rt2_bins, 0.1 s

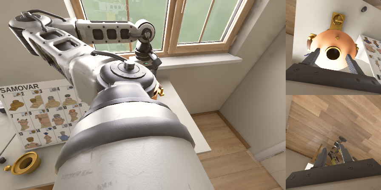R 320 -319 364, 0 0 -100, -73 -68 0, 42. L 131 476 233, 0 0 -100, -99 -13 0, 83. Base. Head 80 43. Camera 55 81 528, 13 72 -69, 98 -18 0

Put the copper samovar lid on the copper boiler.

0 128 128 128 128 128 128 158 128 128 128 128 128 128 52 128 128 128 128 128
